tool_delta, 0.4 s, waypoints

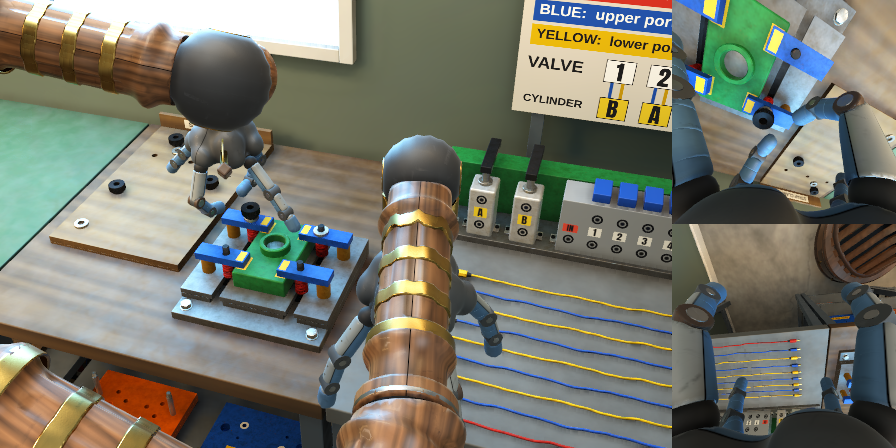R 72 730 659, 0 100 0, -34 0 94, 195, tips 0 -110 179, 109 0 179, 0 109 179, -109 0 179. L -211 829 1150, -1 100 2, -61 1 -80, 38, tips 0 29 163, 145 0 158, 0 -29 163, -146 0 157. Base. Camera 952, -2 61 79, 100 3 0

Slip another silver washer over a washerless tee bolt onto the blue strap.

R500500500500500500500 L362556527499501494501t500500500i500500500m500500500r500500500 B500500500
